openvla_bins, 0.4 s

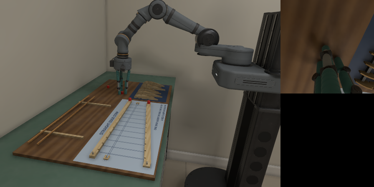R -107 -12 1192, -4 94 34, 66 -22 71, 27. Base. Camera 1224, 4 -94 -34

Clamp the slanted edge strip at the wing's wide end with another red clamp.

128 128 128 128 128 128 15 128 128 128
